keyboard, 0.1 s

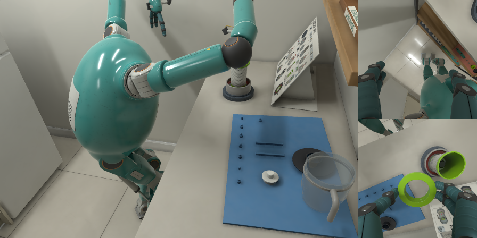R 205 543 1091, -1 100 -1, 53 2 85, 70, tips 0 -46 145, 12 42 146, -12 42 147. L -147 489 1407, 0 100 0, 40 0 -92, 126, tips 0 75 145, 12 -74 147, -12 -74 147. Base. Camera 767, -6 60 80, 100 9 0

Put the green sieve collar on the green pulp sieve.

R> d3 r2 w23 x14
